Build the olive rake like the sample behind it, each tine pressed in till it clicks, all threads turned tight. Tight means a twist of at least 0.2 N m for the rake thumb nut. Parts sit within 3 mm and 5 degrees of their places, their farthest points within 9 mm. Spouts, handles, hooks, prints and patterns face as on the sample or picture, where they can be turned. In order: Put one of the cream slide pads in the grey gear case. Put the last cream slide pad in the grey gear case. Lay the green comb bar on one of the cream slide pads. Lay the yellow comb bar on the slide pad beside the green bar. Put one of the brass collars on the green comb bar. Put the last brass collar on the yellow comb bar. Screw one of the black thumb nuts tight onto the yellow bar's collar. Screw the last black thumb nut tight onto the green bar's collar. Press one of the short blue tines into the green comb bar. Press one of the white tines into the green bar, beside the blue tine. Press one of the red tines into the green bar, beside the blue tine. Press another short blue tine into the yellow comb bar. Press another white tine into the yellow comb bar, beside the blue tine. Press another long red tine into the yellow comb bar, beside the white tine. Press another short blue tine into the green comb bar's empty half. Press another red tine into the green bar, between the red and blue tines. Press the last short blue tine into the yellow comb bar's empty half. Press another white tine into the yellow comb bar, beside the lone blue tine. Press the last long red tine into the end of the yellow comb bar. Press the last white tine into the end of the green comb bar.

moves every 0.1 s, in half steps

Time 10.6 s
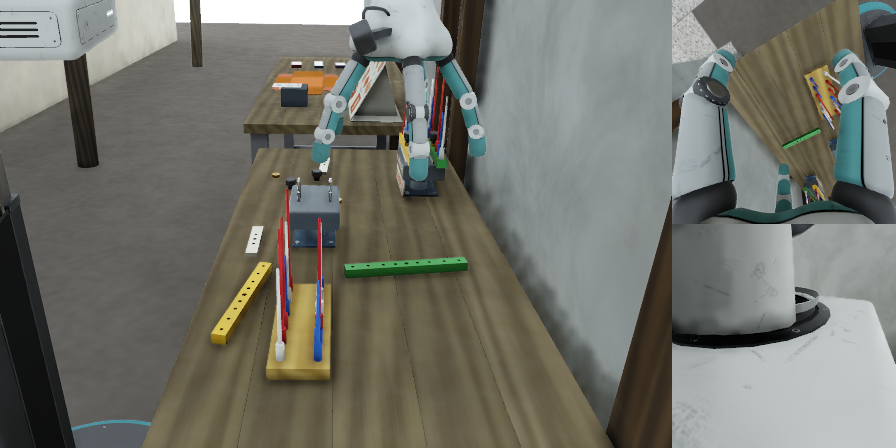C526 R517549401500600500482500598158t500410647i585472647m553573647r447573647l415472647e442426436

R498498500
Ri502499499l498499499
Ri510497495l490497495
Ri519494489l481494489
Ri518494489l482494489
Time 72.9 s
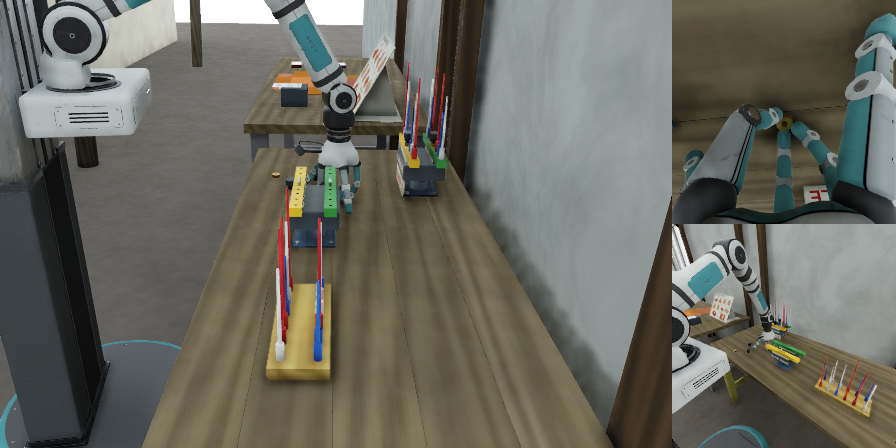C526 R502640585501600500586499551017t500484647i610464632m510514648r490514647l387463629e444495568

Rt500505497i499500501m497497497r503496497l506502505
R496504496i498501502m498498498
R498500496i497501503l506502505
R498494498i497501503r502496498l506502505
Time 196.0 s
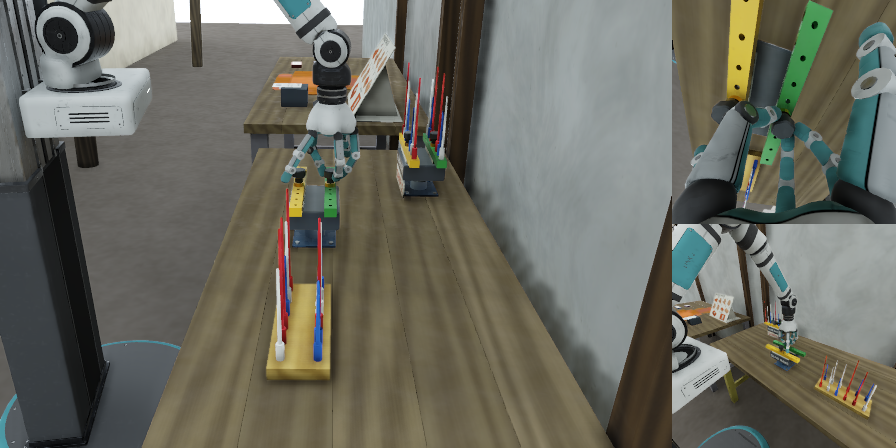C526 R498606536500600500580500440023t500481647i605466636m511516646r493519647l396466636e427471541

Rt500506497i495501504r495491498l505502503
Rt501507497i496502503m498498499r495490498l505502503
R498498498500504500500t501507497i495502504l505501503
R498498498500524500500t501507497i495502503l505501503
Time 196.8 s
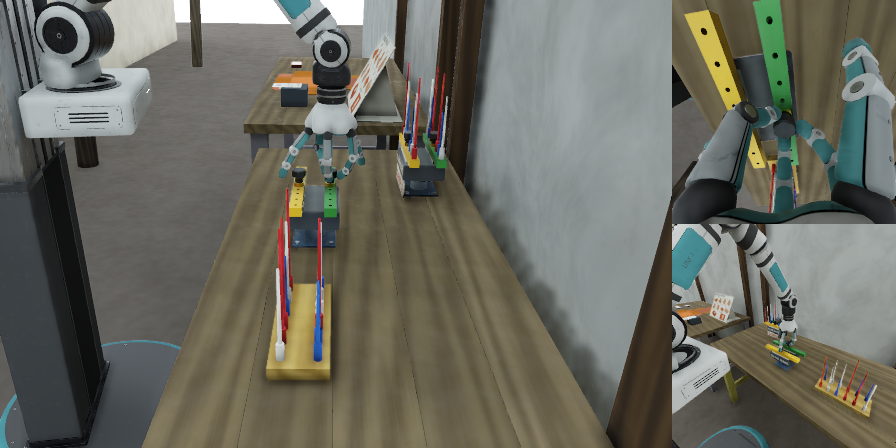C526 R498606536500600500542500409025t500481647i595469643m516514646r488517647l405469642e427471541

R498500498500560500500
R496498498502534500500
hold
R498498498500502500500
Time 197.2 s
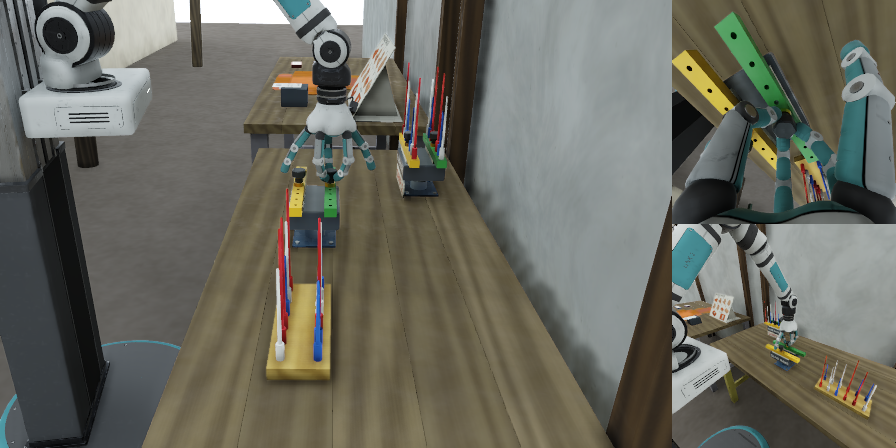C526 R498606535500600500515500401023t500481647i593470643m512516646r487516647l406470643e427471541

hold
hold
hold
Rt501506497m495498498r503494497
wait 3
R500498498500526500500
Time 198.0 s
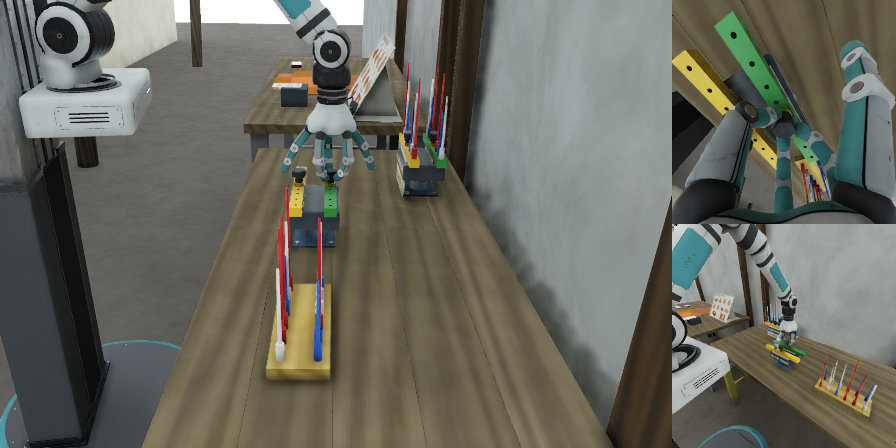C526 R498606535500600500512500401023t500481647i593470643m512516646r488516647l406470643e427471541

R500498498500552500500
R498498498500572498500
R498498498500582498500t501506497m492500498r502493497
R500498496500576500500
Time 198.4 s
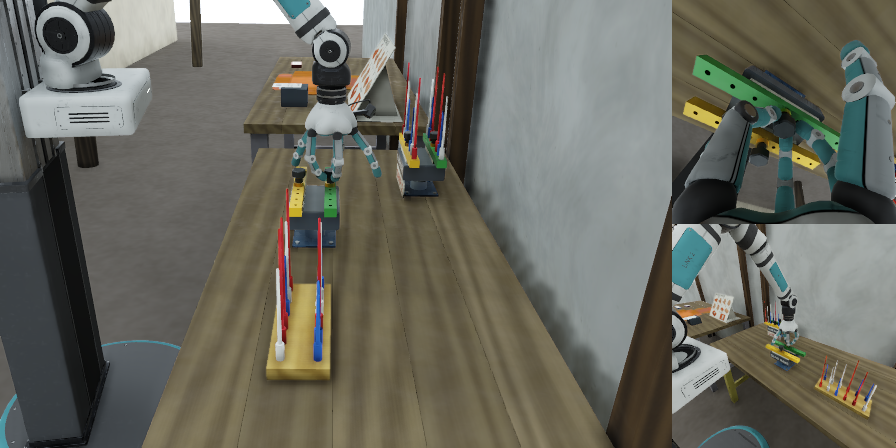C526 R498606535500600500459500409024t500481647i593470643m512516646r491518647l406470643e427471541

R498500496500560500500
R498498498500534500500t501505498i502499499m498499500r498493498l499499499
R498498500500512500500t501506498i503499498m500499500r497492498l498499498
Rt501507497m499498499
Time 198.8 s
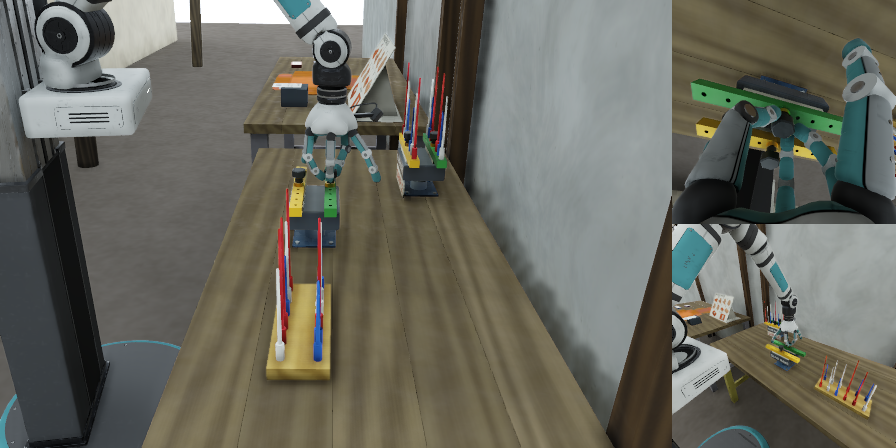C526 R498606535500600500441500419023t500480647i594469643m510517646r492518647l406469643e427471541

Ri501500499r496491497l499500499
Rt501507496i499500501l501500501
Rt501507497m499498499
Rt501507497i498501501m499497499
R498500500
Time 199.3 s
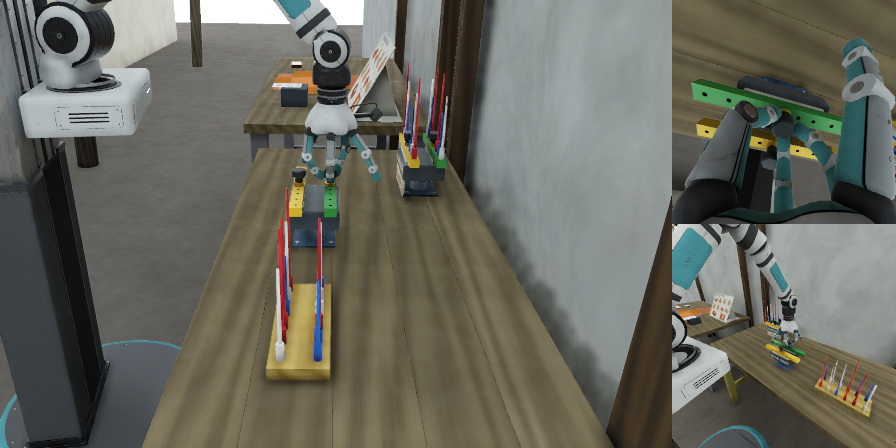C526 R498606535500600500441500419023t500481647i594469643m511516646r487515646l406469643e427471541

hold
hold
R498500500500526500500t501506497r502495498l501500500
R498500500500554500500
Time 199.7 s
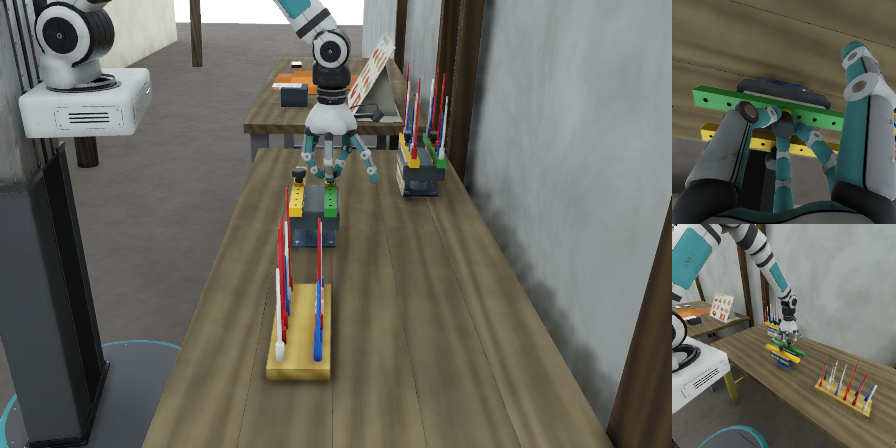C526 R498606536500600500430500428023t500481647i593470643m513516647r488515646l407469643e427471541

R498500498500574500500
R500498498500584500500t501506497m494498497
R500498498500578500500t501506497m491500498
R498500498500564500500
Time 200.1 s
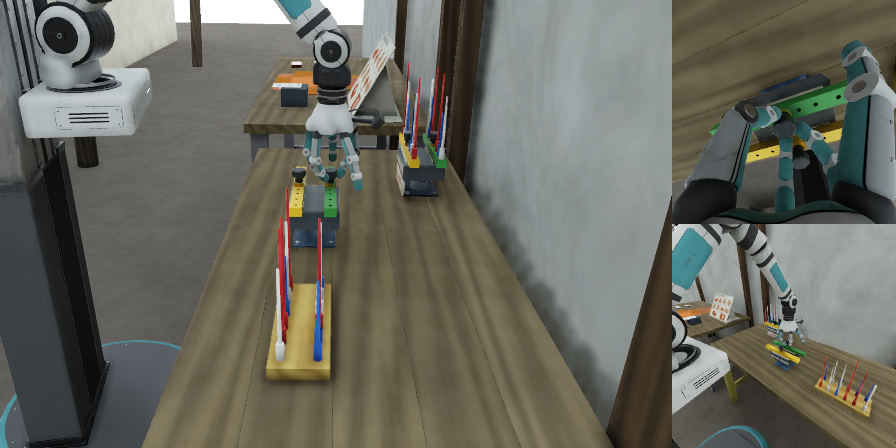C526 R498606535500600500404500472024t500481647i593470643m513515646r490518646l407469643e427471541

R498500500500538500500t501507497m494499498r498491497
hold
hold
Rt501506497m495498498r502494498
Rt501504498m496498498r502496498
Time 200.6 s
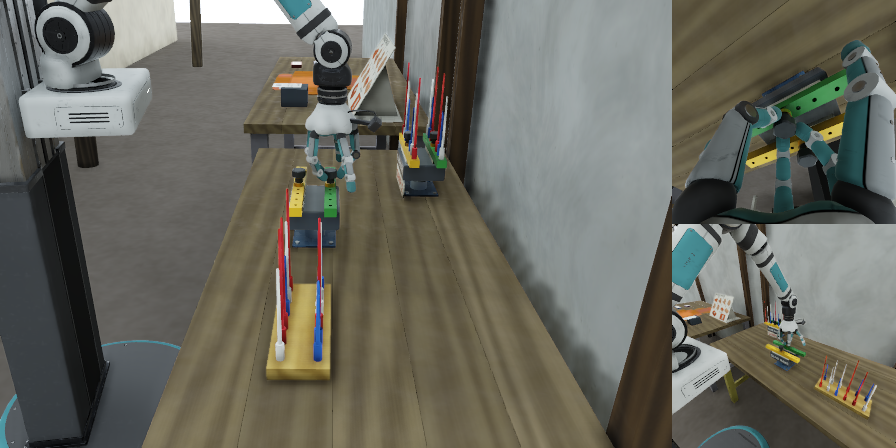C526 R498606535500600500401500488023t500481647i593470643m513516646r487515646l407469643e427471541

R498498498500496500500t500502499m499499499r501499499
R498498498500488500500t500499500m500501500r499500500
R498498498500468500500m500501500r499501500
R498498498500446500500t500499500m500501500
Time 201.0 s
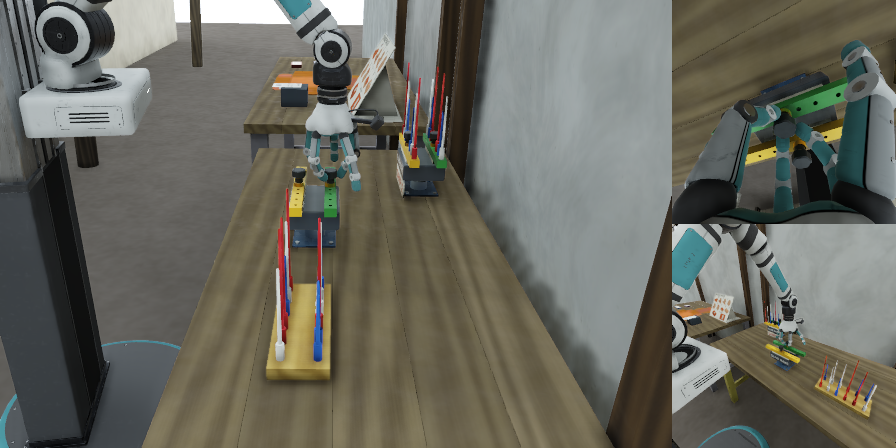C526 R498606535499600500403499476026t500480647i593470643m513517646r486516646l407469643e427471541

R498500498502424500500m501501500r500501500
R498500500502408500500t500497500m502503500r499503500
R498498500500402500500t500496499m502503500r498504499
R498498498500402498500i502499499r499503500l498499499
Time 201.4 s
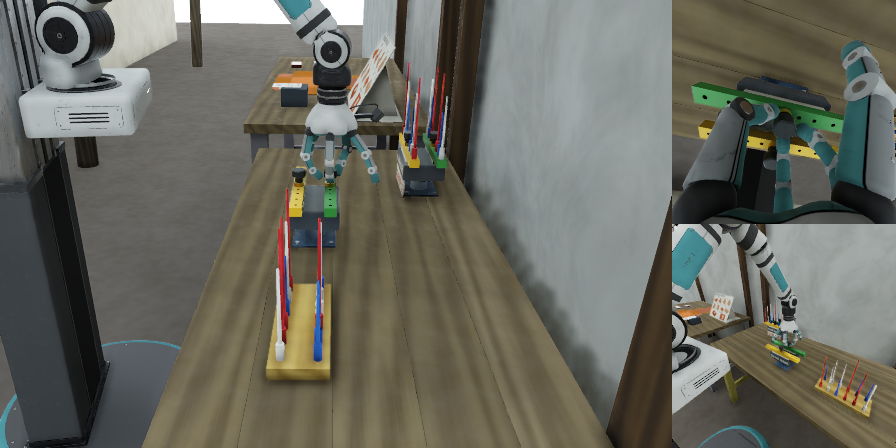C526 R498606535500600500445500416032t500476647i593470643m515520646r485519646l407469643e427471541

R498498498500402500500i510497494r500501500l490497494
R498498498500402500500i515495490l487496492
R500498500500402500500i514495490l487496491
R500498500500402500500i509497493r500501500l490497492
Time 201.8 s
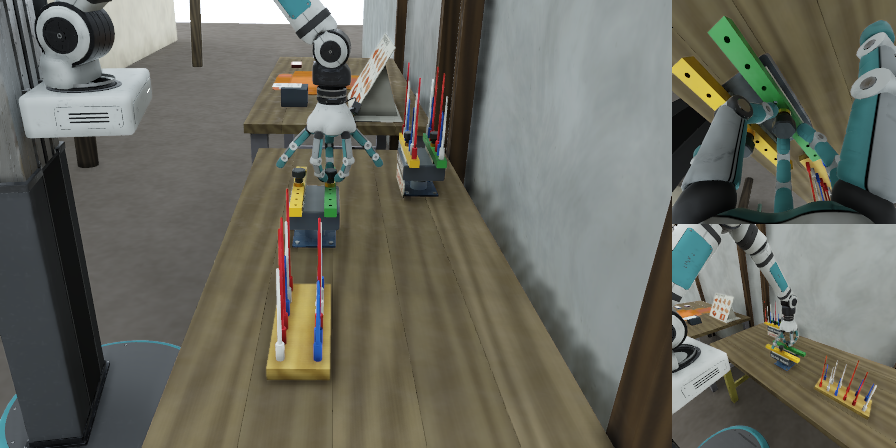C526 R498606535500600499517499401034t500475646i608465633m515520646r485520646l393465634e427471541

R498498500500402500500i506498495l493498494
R498498498502402500500
R498498498502402500500
R498500498500402500500
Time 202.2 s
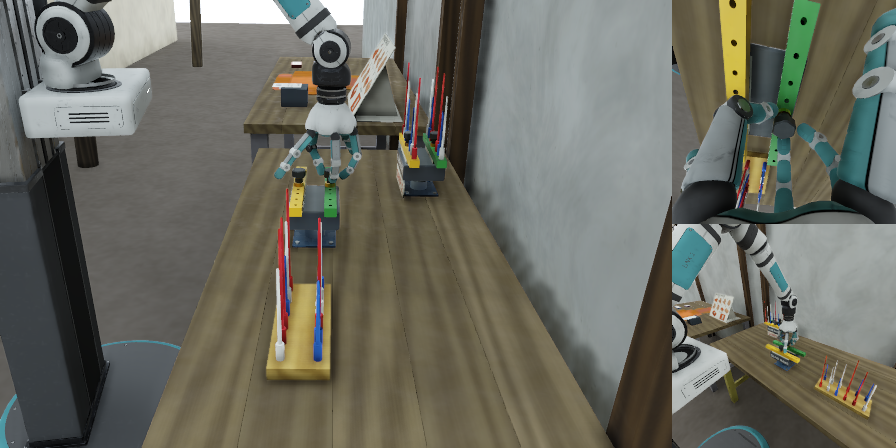C526 R498606535500600500573500432035t500475646i612463629m515520646r485521646l388463630e427471541

R498500498500402500500l499500499
R498498500500404500500
R500498500500416500500
R498498498500434500500
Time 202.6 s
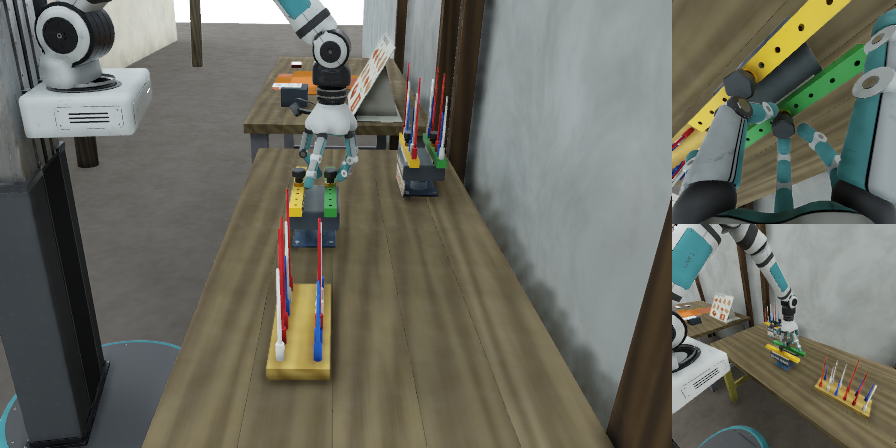C526 R498606535500600500600500502035t500475646i613463629m515520646r485521646l387463629e427471541

R498498498500462500500
hold
hold
R498500500500496500500t500501500m499499500r501499500
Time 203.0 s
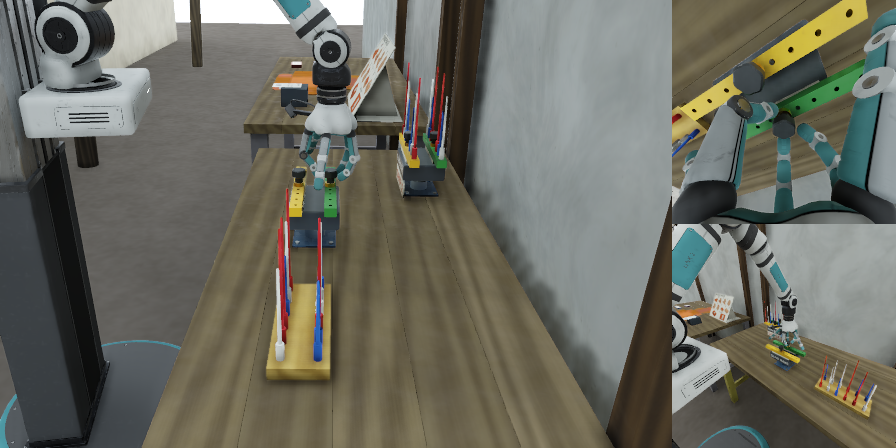C526 R498606535500600500599500513035t500475646i613463629m515520646r485521646l387463629e427471541

R498500500500492500500t500505500m497497500r503497500
hold
Rt500505500m497496500r503496500
Rt500505500m497496500r502496500
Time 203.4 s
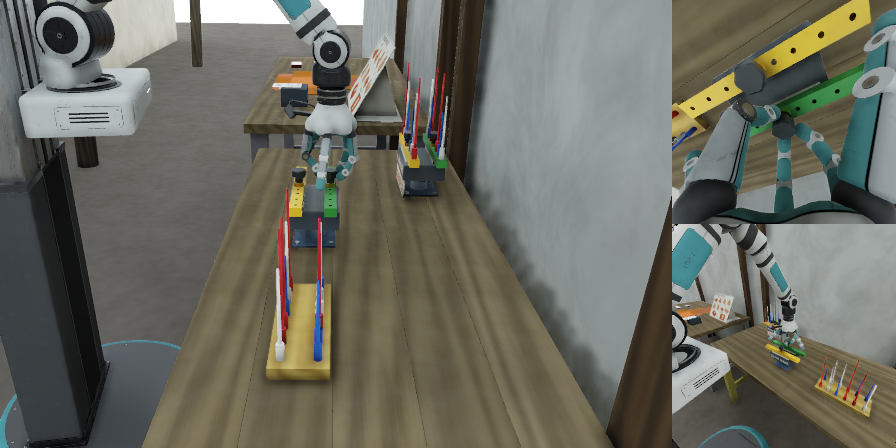C526 R498607535500600500599500516026t500480647i613463629m512517647r488518647l387463629e427471541

Rt500499500m497496500r501498500
Rt500501499m500499499
R498498498500504500500t500513493i498501502m494491494r507490494l503501502
R498498498500520500500t500524485i495502504m488484488r513483488l506502505
R498498498500538500500t500527482i494502505m486481485r515480485l506502505
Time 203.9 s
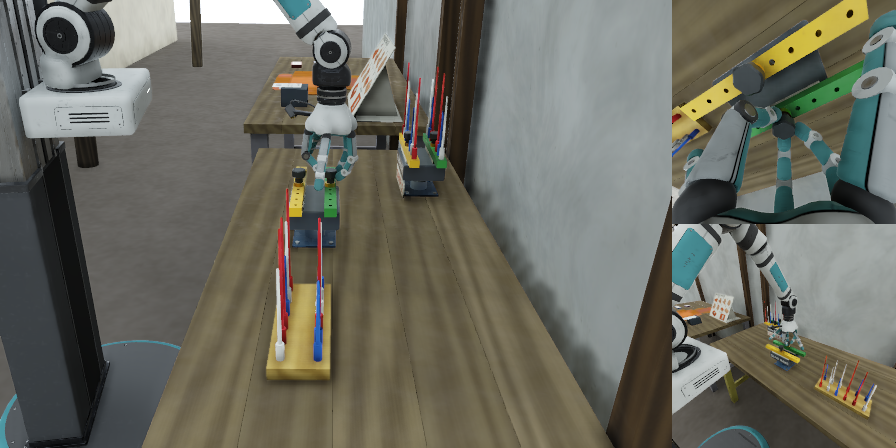C526 R498607535500600500599500513022t500481646i612464630m512515646r489516646l389464631e427471541

R500496498500554498500i494502505m485482485r513480485l506502505
R500496500500566498500t500528480i494502505m482481483r512477483l506502505
R500496502500570500500t500529479i494502505m478481482r510476483l506502504
R500496502500572500500i494502504m476482482r508475484l506502504
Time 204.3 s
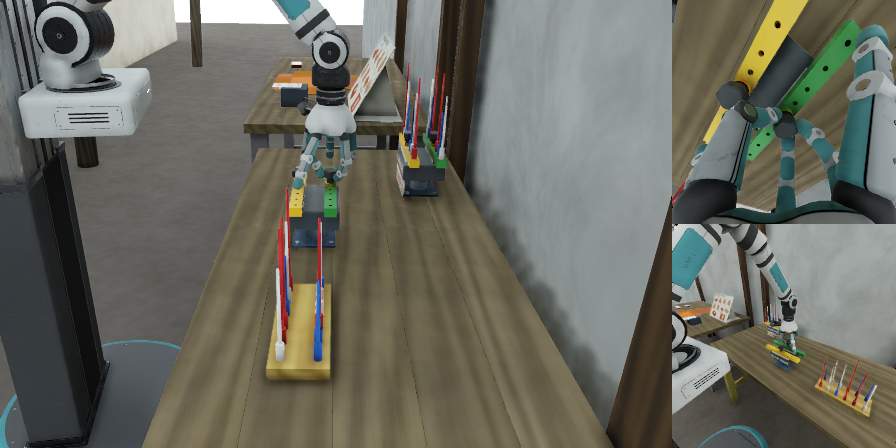C526 R498607535500600500594500465021t500483645i603467637m516512646r494518645l397467637e427471541

R500496502500572500500i494502504m475483482r507474484l506502504
R502496502500574498500i494502504m474484481r506474484l507502504
R502496502500574498500t501528480i494502504m472484481r504473484l507502504
R502496502500572498500t501528479m471485481l506502503
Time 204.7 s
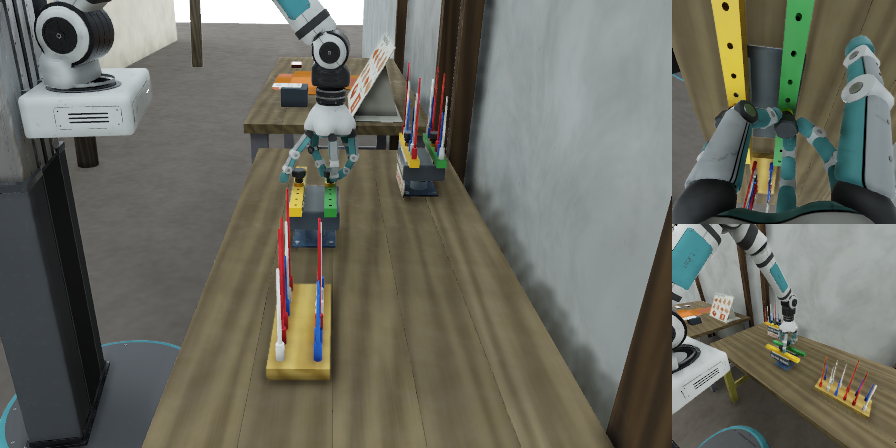C526 R497607535500600500568500427022t500483645i597469642m518511646r496518645l404469641e427471541

R504496502500564498500t501528480i498501501l505502503
R504496502500552498500t502528480m470486481r503472484l504501502
R504494502500532498500t502528480m468487481r500471484
R500496498t502528480i499500500m470489482r501469483
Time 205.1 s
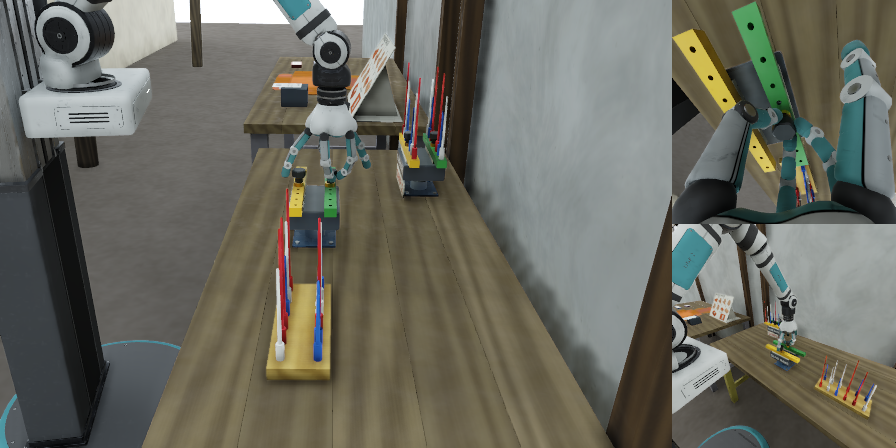C526 R498607536500600500532500405020t500483645i594470643m516509645r496519645l410471644e427471541

Rt503527481i498500501r502468482
Rt503527480i498500501m471490482
R498496496500506500500t503527480i497501501m470491482r501467481
R498496496500520500500t503527480i498501501
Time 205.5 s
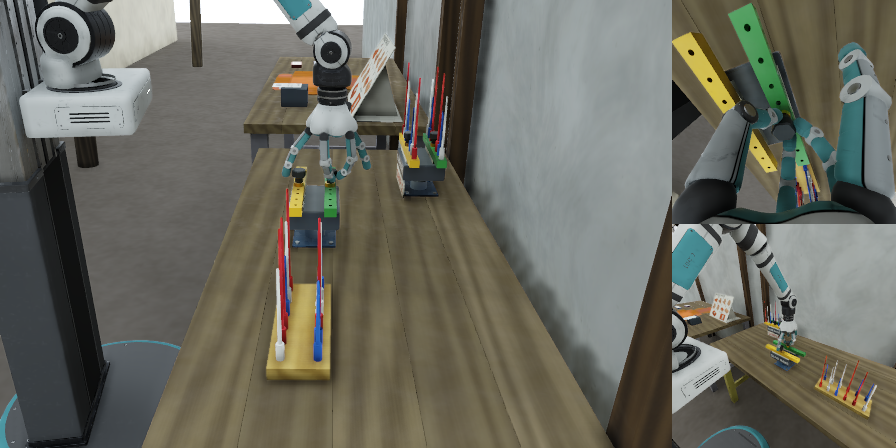C526 R498607536500600499529500404020t500483645i591471645m516509645r496519645l410471645e427471541

R498496496500536500500t503527481m469492483
R496494496500552500500t504527481i499500500r500466481
R496494496500562500500t504527481m469494483r499465480
R494496497500558500500t504527481m468494483r498464480
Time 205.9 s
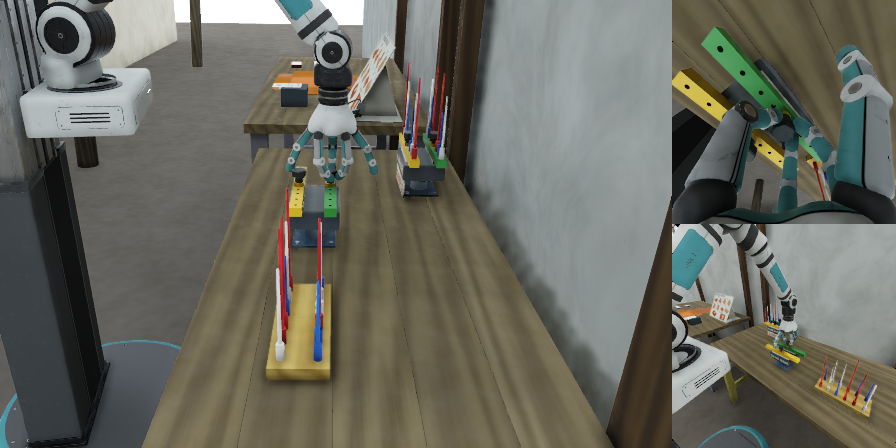C526 R498607536500600500498500400020t500484645i589471645m516508645r499520645l410471645e427471541

R494494497500548500500t505527480m468495483r495463479
R488496497500528500500m483486485r507474483
R484494498500512500500
R486494499
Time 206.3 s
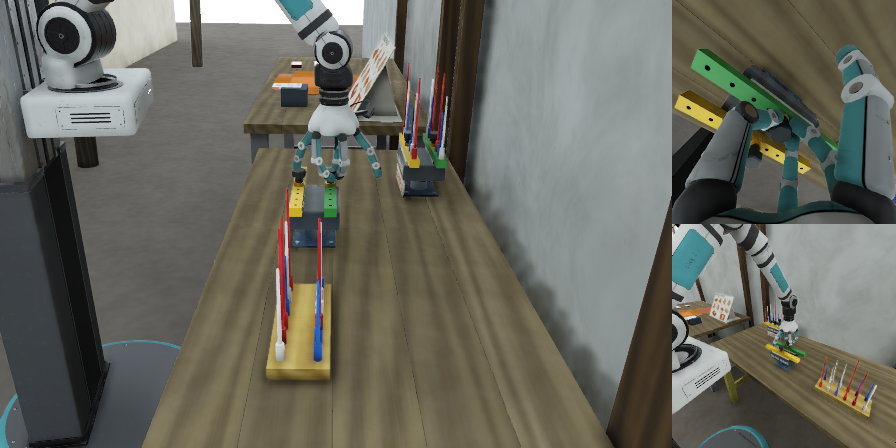C526 R499607536501600500477500403016t500485644i589471645m513505643r500520644l410471645e427471541

R488494497500502502500
Rt500520487m488490490r507482489
Rt500507496m495497497r501493497
Rt500499500m500501500r499500500
Rr498500500
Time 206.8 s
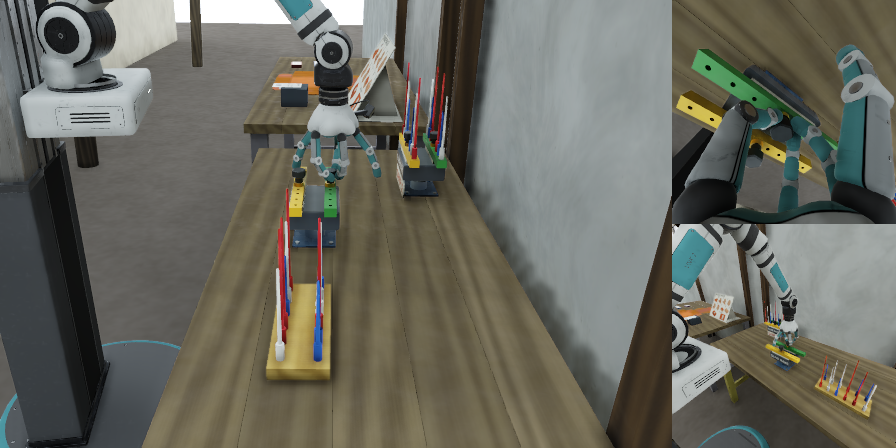C526 R499607535501600500476500403019t500484645i589471645m515505643r501521644l410471645e427471541

R490496499t500500499r498500500
Rm498501499r498501500
Rt500500498m499503499r497502500
Rt500495499i508498496m502510500r492505501l492498496
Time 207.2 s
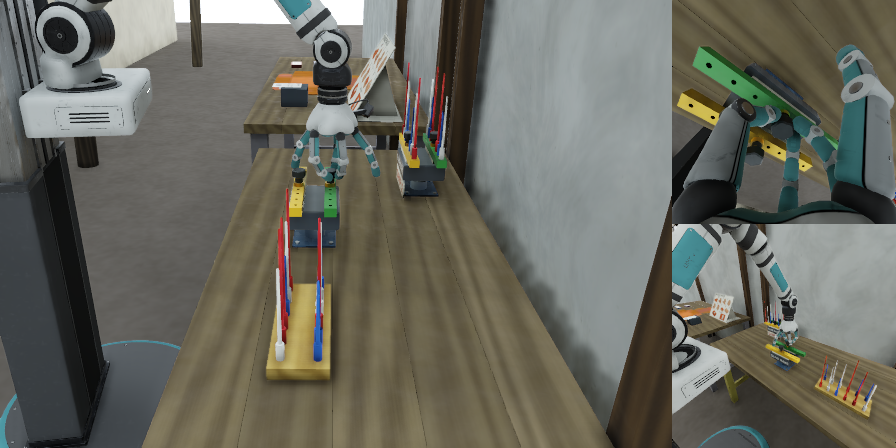C526 R498606535500600500476500403024t500480645i589471645m517506644r500522644l410471645e427471541

Rt500491500i513496492m502516501r484504502l487496493
Rt500490501i513496492m502517502r487502502l487496492
Rt500495502i512496492m500511503r491499502l487496491
Rt500499501i509497494m499503502l489496492
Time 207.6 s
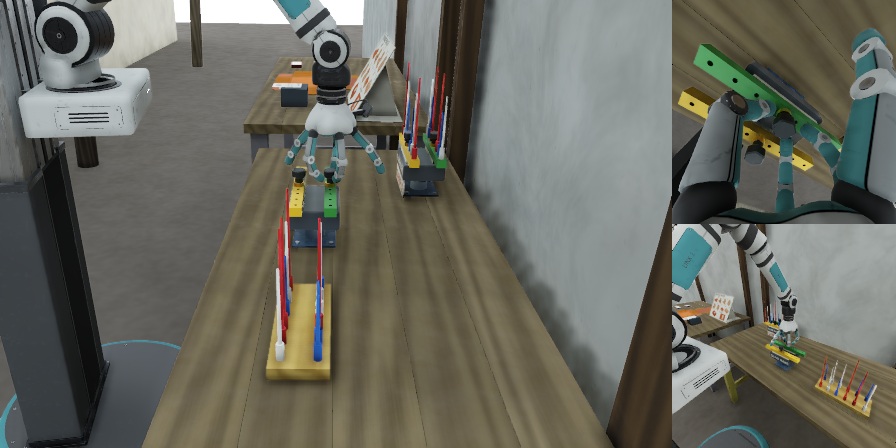C526 R498606535500600500476500403043t500470646i603466637m519524645r485525646l396466636e427471541

Rt500501501i507498494l492497493
Ri506498495l495498496
hold
hold
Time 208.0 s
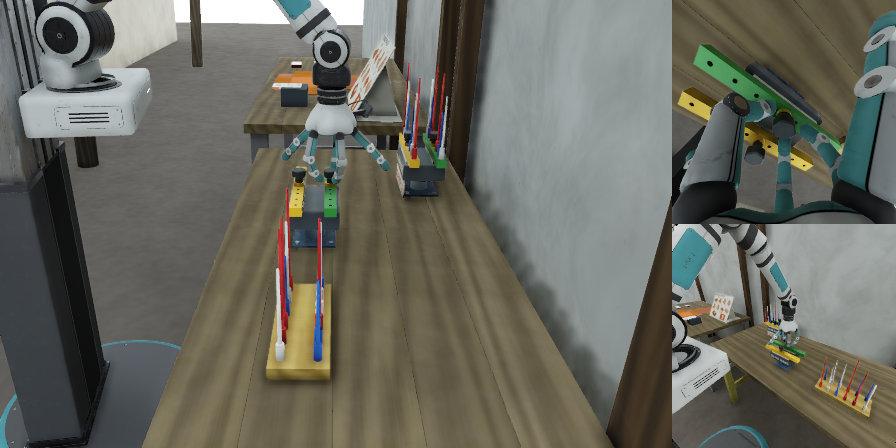C526 R498606535500600500476500403042t500471647i613463629m517524646r483524647l387463629e427471541

hold
R498496498
hold
R498492500
R498488500
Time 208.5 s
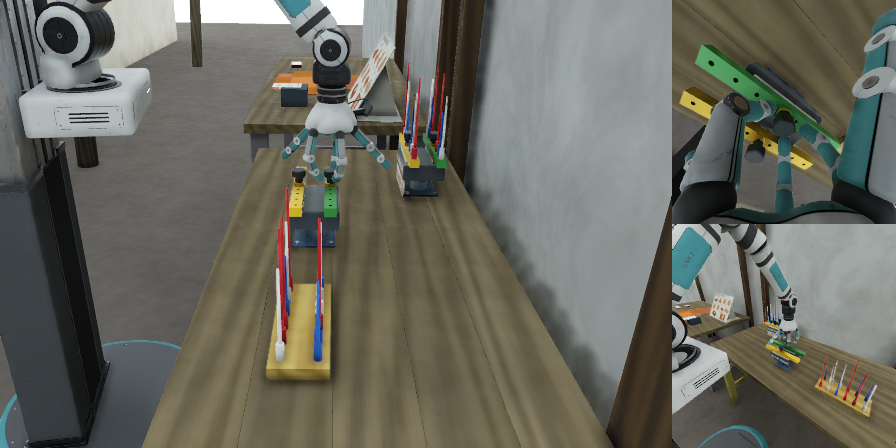C526 R498606535500600500476500403042t500471647i613463629m517524646r483524647l387463629e427470541

R498482498
R498474498
R498462500
R498454500
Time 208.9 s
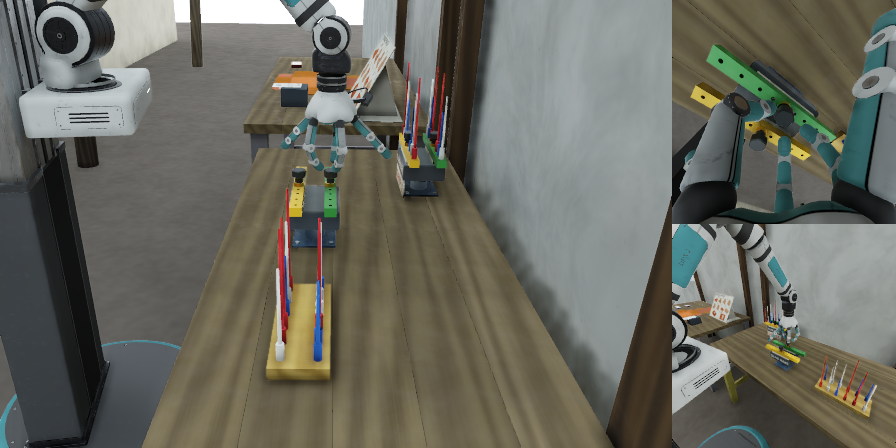C526 R498599535500600500476500403042t500471647i613463629m517524646r483524647l387463629e423468541

R498460498
R500470498
R500484498
hold
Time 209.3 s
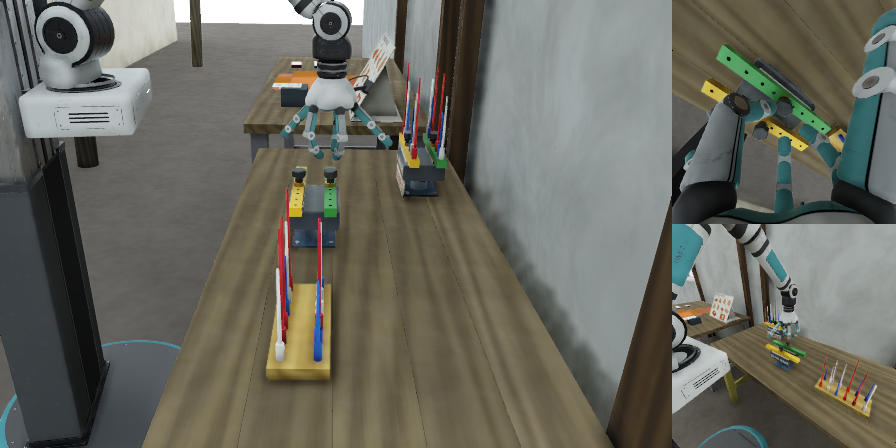C526 R498594535500600500476500403042t500471647i613463629m517524646r483524647l387463629e420466542

hold
R498480500t500502500m499499500r501498500
R498460496t500505500m497496500r503495500
R498454476500506500500t500508500m495494500r505493500
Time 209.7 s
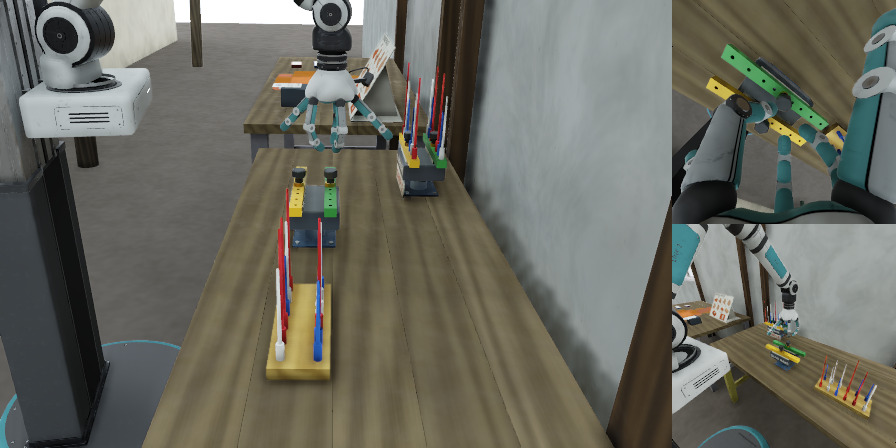C526 R498589535500600500476500403036t500474647i613463629m516521647r485521647l387463629e418464542

R497460450500512502500t500505500m494492500r503495500
R498470422500520502500t500505500m497496500r503495500
R496478402500526502500t500505500m497496500r503496500
R495486392500530502500t500504498m498498498r502497498
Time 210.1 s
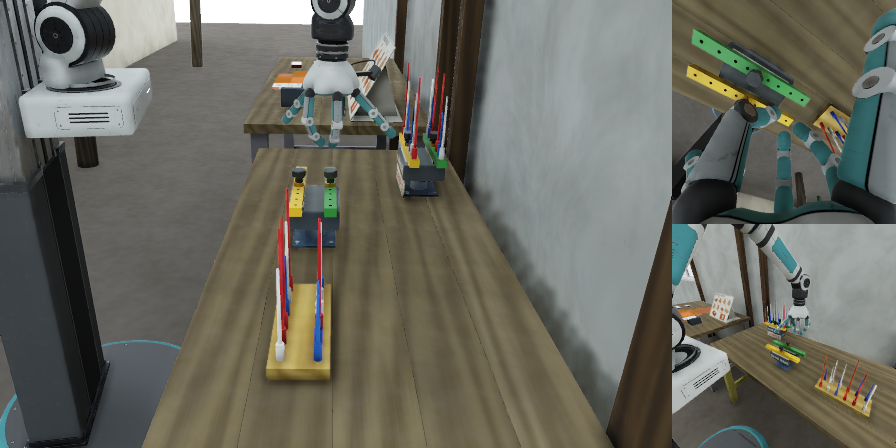C526 R498583517499600500460500408021t500482647i613463629m511516647r489515647l387463629e416463536

R495490390498530502500t500501500m499499500r501498500
R497492390498530502500t500502499m499498499r502498499
R497492390498530502500t500507497i497501502m497495497r504495497l503501503
R495492392498530502500t500500501i500500499m500500501r500499500l500501500
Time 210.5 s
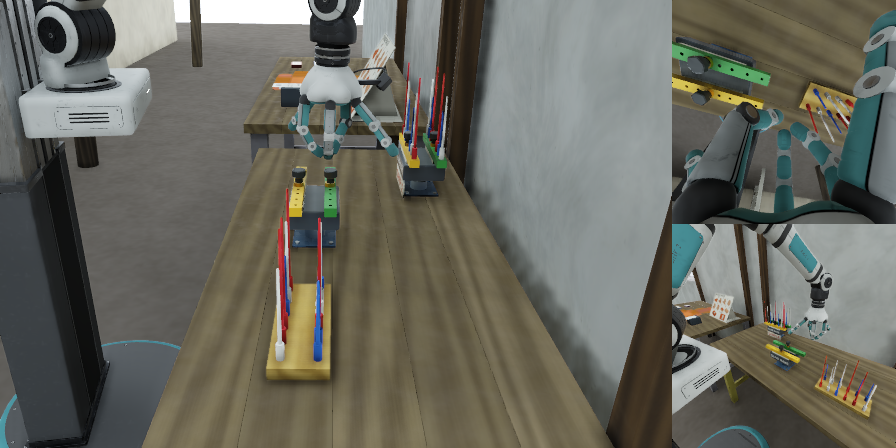C526 R497581492497600501440498420012t500486644i611464631m509512645r492512645l388463630e418466527

R495492392498530502500t500501500i500500499m500499500r500499500
R495490392496530502500t500504498i498501502m498497498r502497498l502501501
R495490392496530502500t500498501i501500500m500501501r499502501l496498496
R495492392498530502500i502499499l496498496
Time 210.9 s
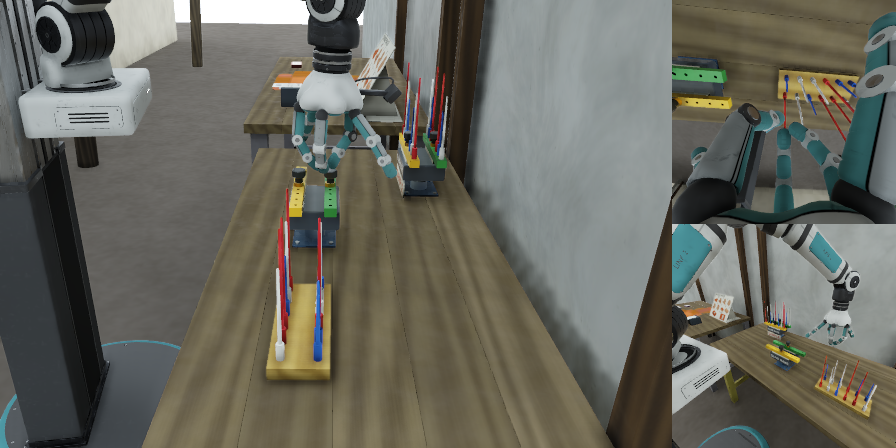C526 R497580471495600500425496434011t500487644i611464631m508511645r492511644l391465633e421472517

R495492392498530502500l496499496
R497492392496530502500l498500498
R498492394496530502500l499500499
R496500394496530502500
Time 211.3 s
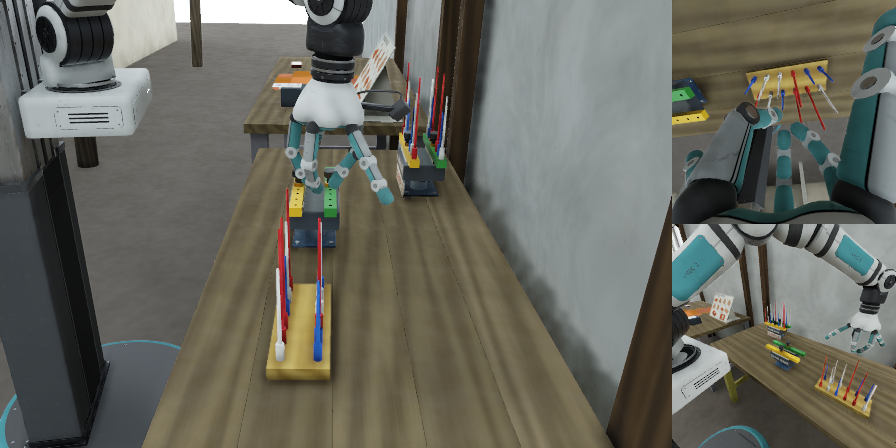C526 R496578444493600501410494456017t500483647i613463629m509514647r490514646l387464629e424481505

R494512396496530500500
R495534406496530500500
R496558418496528502500
R498582442496522502500
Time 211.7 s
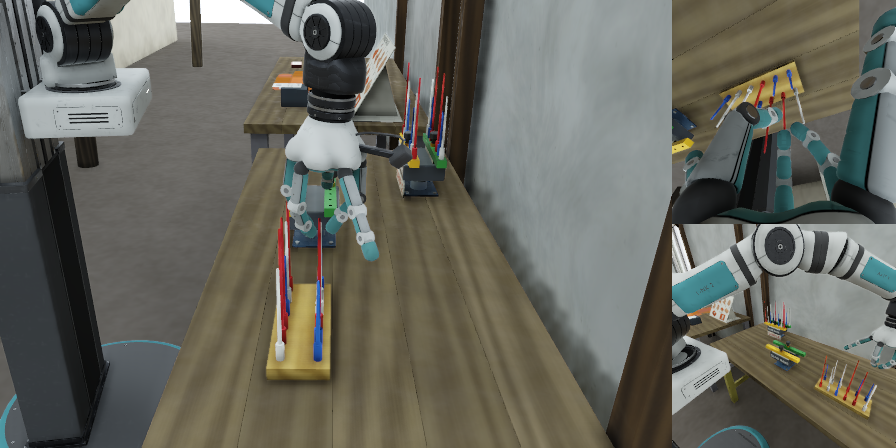C526 R496588424491600501403491477018t500483647i613463629m509514647r490514646l387464629e428498492

R499596466498514500500
R499602486498508498500
R498604498
R498602502
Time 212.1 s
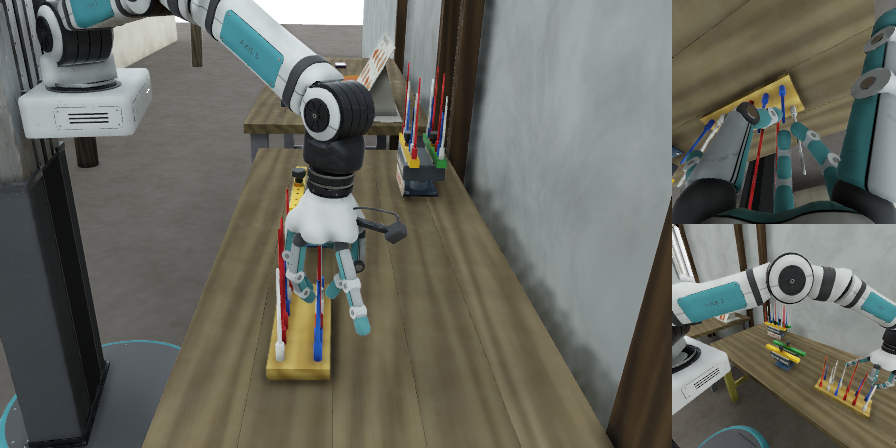C526 R496612421491600500402491482018t500483647i613463629m509514647r490514646l387464629e432512487

R498598502
R498576502
R498552502
R498522502
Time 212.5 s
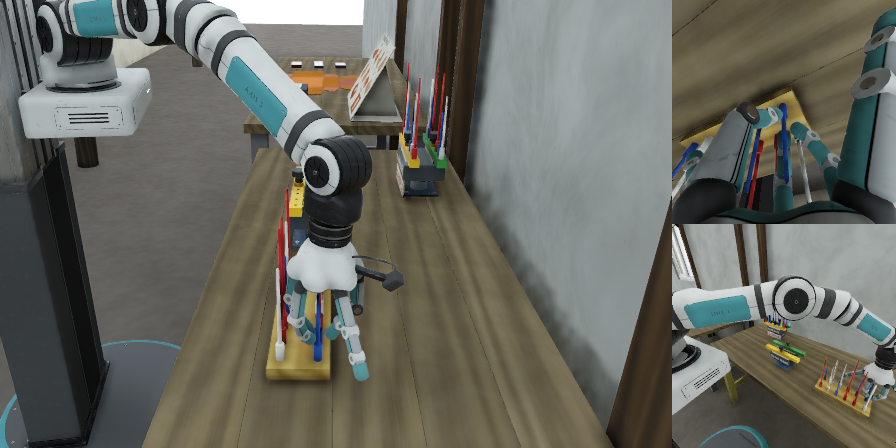C526 R496626421491600500402491482018t500483647i613463629m509514647r490514646l387464629e433523485

R496506502
hold
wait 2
R498496502
R498494502
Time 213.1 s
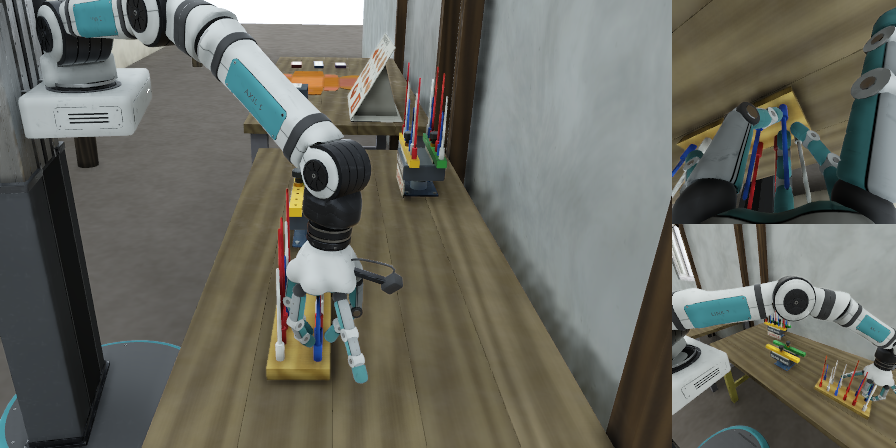C526 R496627421491600500402492482018t500483647i613463629m509514647r490514646l387464629e433523485

hold
R498496502
hold
hold
R498502502t500504500m498497500r502498500
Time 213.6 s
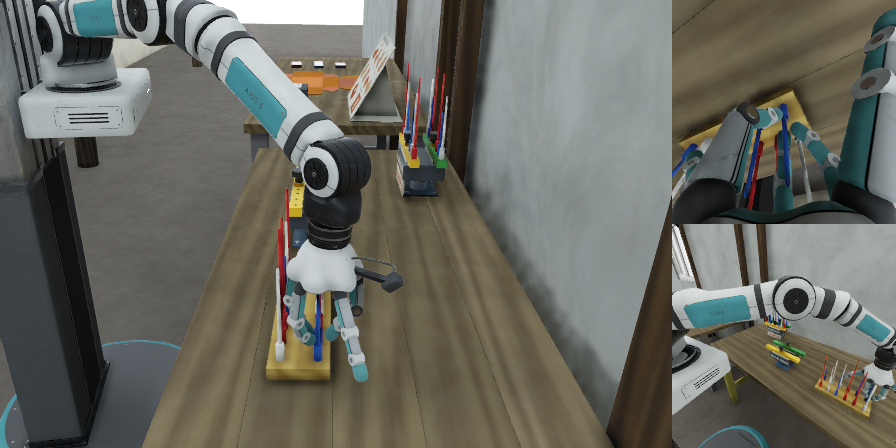C526 R496627421491600500402492482017t500483647i613463629m509514647r490514646l387464629e433523485

R498506502t500505500m497496500r503496500
R498504502t500505500m497495500
Rt500505500m497495500r503496500
Rt500505500m497495500r503496500
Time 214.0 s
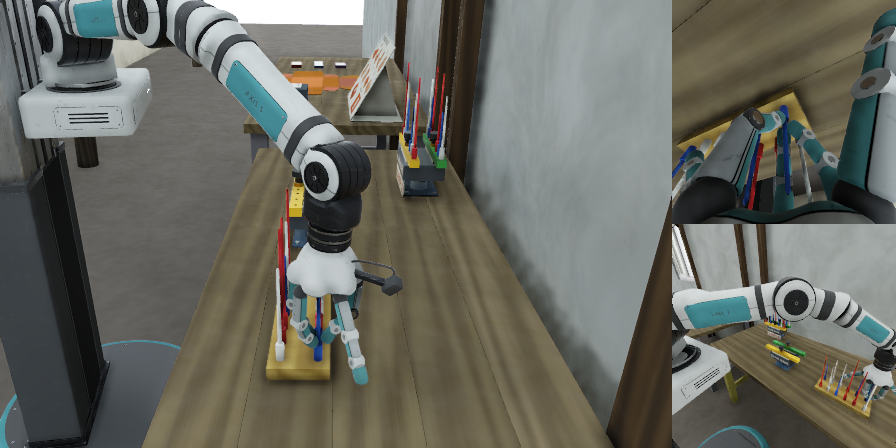C526 R496628421491600500402492482006t500490647i613463629m507509648r493510647l387464629e434524485

Rt500505500m496494501r503496500
Rt500503500m495495502r504495501
Rt500503499m497497498
Rt500505496i498501502m496495494r503497496l503501503
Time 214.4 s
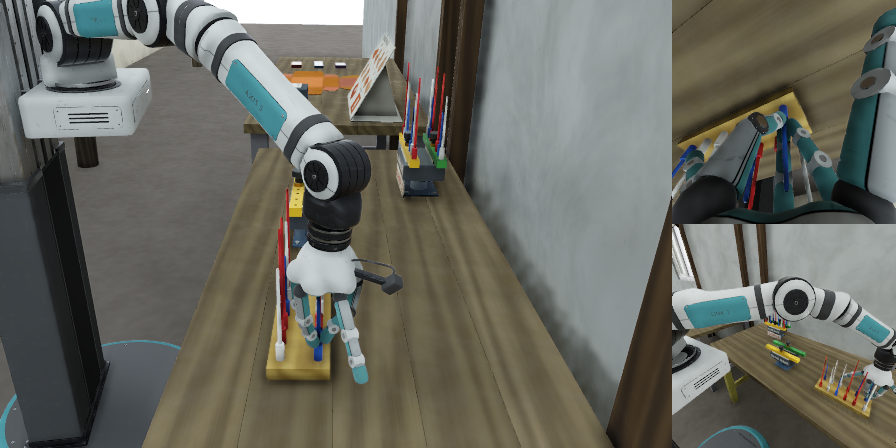C526 R496628421491600500402492482002t500491648i613463629m506507650r494507649l387464629e434524485

R498496502i496501504l506501505
R498490502t500505497i495502504r502498496l506502505
R498472502i496501504l506502504
R498452500m497495497l505502504
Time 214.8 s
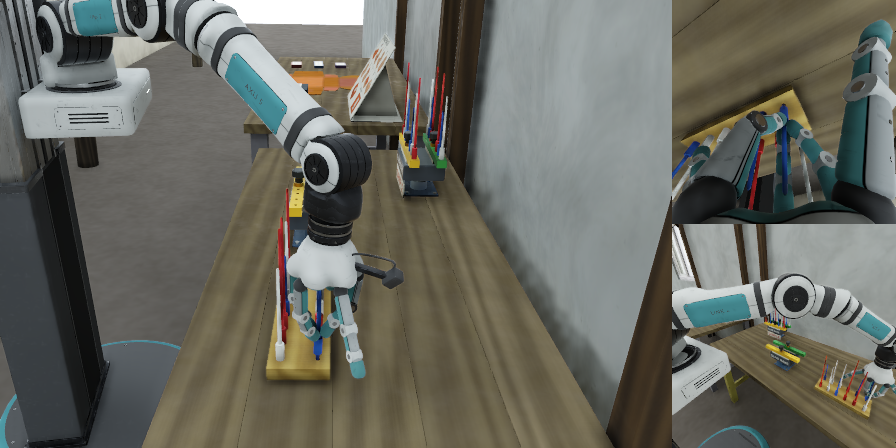C526 R496624421492600500402492482002t500491647i607465635m506507648r494507647l395466635e433522486

R498426500
R496404502l503501502
R498392502i499501501
R498390502
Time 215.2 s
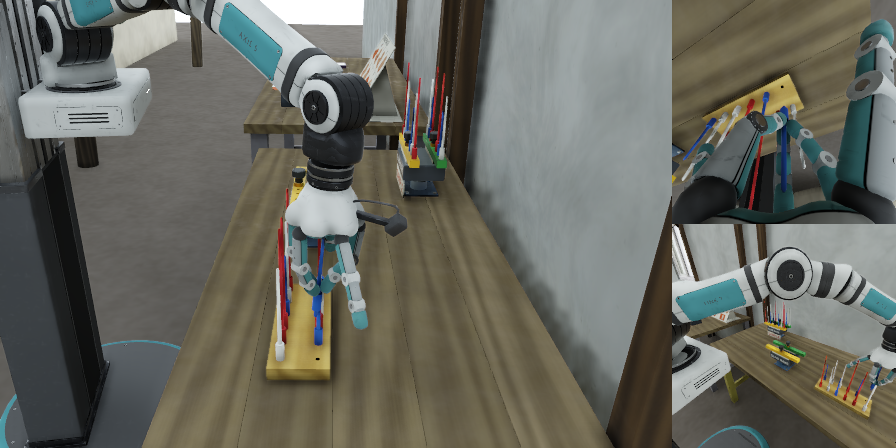C526 R496604421492600500402492482002t500491647i607465635m506507648r494507647l398467638e431510488

R499390506500498502500
R497390514
R497396532
R499404550
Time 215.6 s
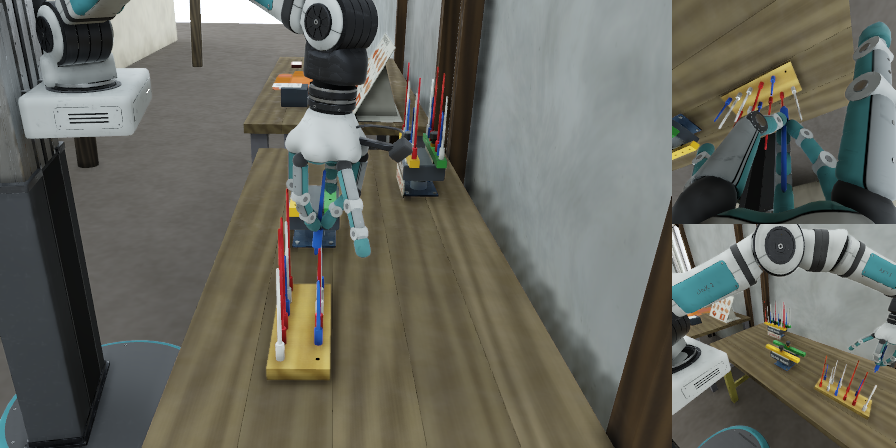C526 R496581426491600500402491481002t500491647i606466635m506507648r494507647l398467638e428498492

R499420572500498500500
R499440589
R500458600
R500474606502498500500
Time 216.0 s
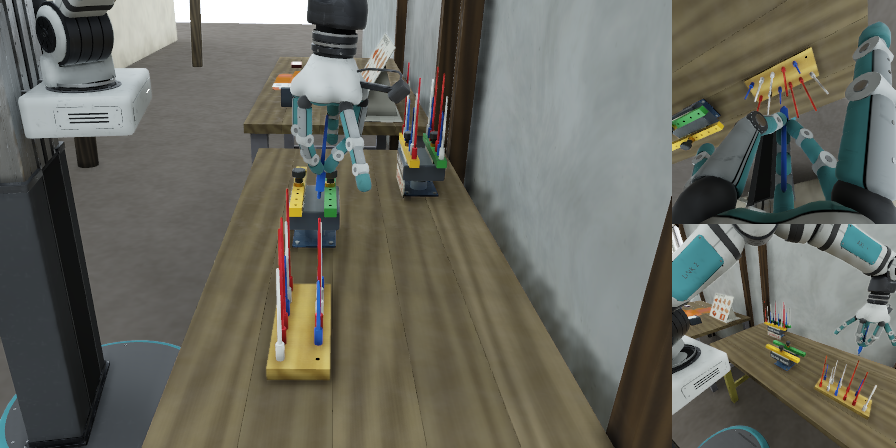C526 R496569446491600499402491480002t500491647i606466635m506507648r494507647l398467638e424482504

R499482609
R499484609500498500500
R501484608
R501484610502498502500
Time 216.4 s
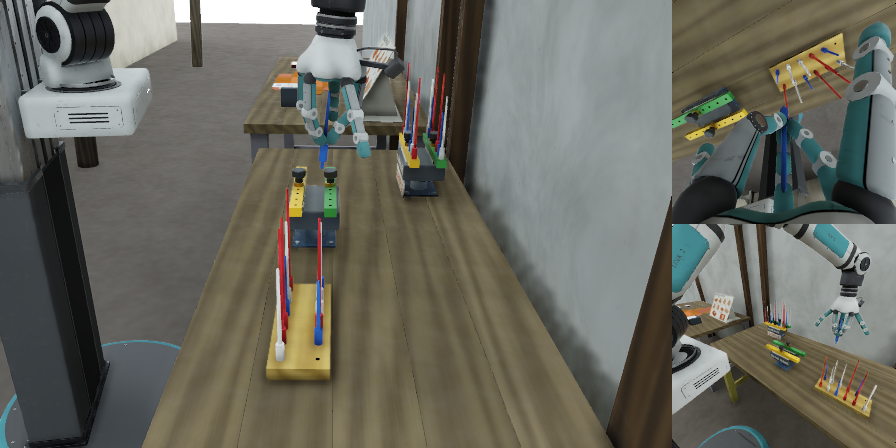C526 R497566470491600499403491478002t500491647i606466635m506507648r494507647l398467638e419471517

R501484608
R499486609502498500500
R499486609
R501484608500498500500
